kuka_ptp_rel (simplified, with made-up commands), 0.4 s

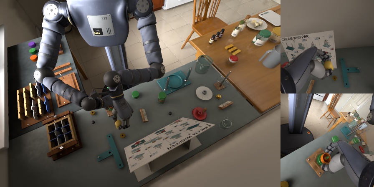R joints 53 23 -76 84 93 -77 -81, 416 -14 810, 1 0 -100, -69 73 0, 41, tips 15 19 124, 23 75 125, 7 75 125, -10 40 66, -22 40 59. L joints 45 14 -44 103 4 -102 93, 609 74 992, 29 -31 -91, -72 -69 0, 25, tips 14 -25 124, 23 -63 126, 6 -65 125, -10 -43 56, -22 -42 51. Torso joints 725. Base. Camera 835 191 1655, -50 -1 -86, 5 100 -4

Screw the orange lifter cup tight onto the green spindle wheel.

R: PTP_REL {A1 1.10, A2 -2.42, A3 -0.72, A4 -3.19, A5 1.06, A6 -4.29, A7 -6.69}
R: SET_little({little_x 0.8, little_y -1.0, little_z 0.8})
L: PTP_REL {A1 0.00, A2 0.02, A3 0.03, A4 -0.10, A5 0.04, A6 0.10, A7 -0.03}
L: GRIP(9.5)
L: SET_thumb({thumb_x 1.1, thumb_y 0.1, thumb_z 0.7})
